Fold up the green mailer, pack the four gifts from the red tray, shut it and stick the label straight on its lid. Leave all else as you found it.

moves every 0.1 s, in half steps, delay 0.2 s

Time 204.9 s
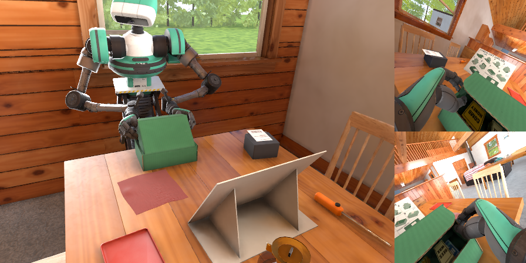C525 R441625498562537431432481429000t518537625i524553626m506548623r490543556l478542551e349618578 L488623522499538408403520510031t514475624i523427625m506431625r490459561l478460555e525602626

L527492519527540484500i501495501r500500502e567424549
L536490507534552478500r500500502l501501503
Rt494523490i496484492m500497498 L540490500534556477500i500502501r500500502
L538490491533556474500r500500502l500500502
L534490478530556471500i500501500r500500502
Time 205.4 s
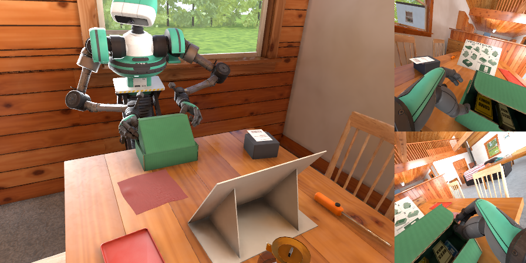C525 R441625498562537431432481429000t519537625i526552626m506547622r490543556l478542551e349618578 L494621527476561425417527549057t515489624i524416625m506417625r490459564l479461558e539584638

Ri492487494 L531490462526556469500
L528490448521556467500r500501501
L524492436515558465500e504448448
L518494428510558463500e499440429
L515494431506552466500e491430420
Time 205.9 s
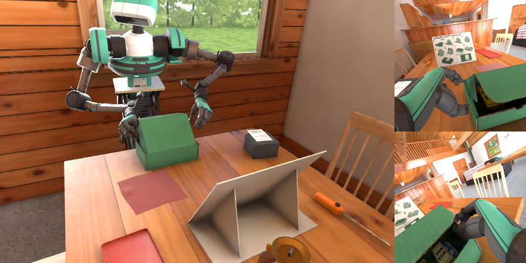C525 R441625498562538431432481429000t518536625i526551625m506547622r490543556l478542551e349618578 L501620518466583457461529587057t515489624i524417626m506417625r490460566l478461560e543570635

L510498444504540472500
L509498459504530478500
Rt493524490 L508500467503526482500e480448445
L510498467503524482500e481470459
L504502478502516488500e488490476
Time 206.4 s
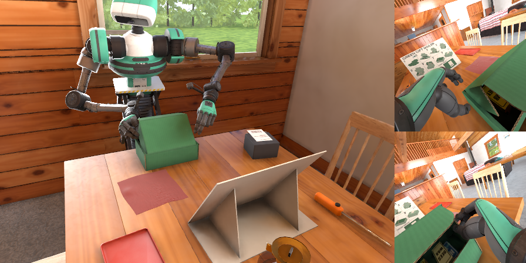C525 R441625498562538431432481429000t518536625i526551625m506547622r490543556l478542551e349618578 L505619504474592471501530595057t515489624i524417626m506417625r490460566l478461560e540554617

Le495498490
hold
Rt492524490
L500500500
hold
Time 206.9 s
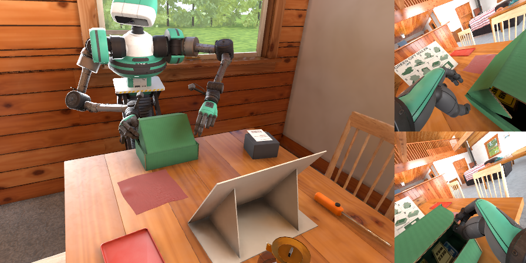C525 R441625498562538431432481429000t518536625i526551625m506547622r490543556l478542551e349618578 L505619502477594474509529595057t515489624i524417626m506417625r490460566l478461560e538553614

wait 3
L483512506499502497500
L466522511500504496500
L460526511e496506492
L467528509499502497500
L479530505
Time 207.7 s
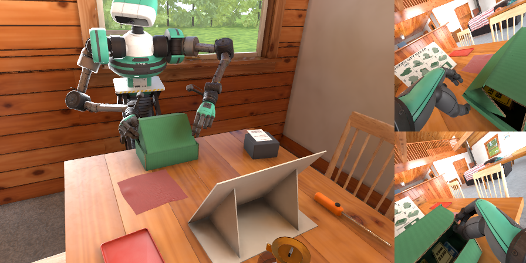C525 R441625498562538431432481429000t518536625i526551625m506547622r490543556l478542551e349618578 L501621503478594474512529595057t515489624i524417626m506417625r490460566l478461560e537553613

L487528501
L494520500501500498500
hold
Lt501501501
hold
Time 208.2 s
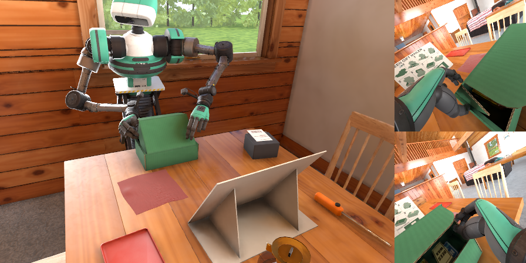C525 R441625498562537431432481429000t518536625i526552625m506547622r490543556l478542551e349618578 L497625504479594474512529595056t514488624i524417626m506417625r490460566l478461560e537556612

Rt495518494i496490496 Lt502501501
R501500498t497506498i498497499m500499500
R501498498t500499500i500501500m500501500 Lt503502501
R501498498t500498500m500501500
Rt499498500i501501500m500502500
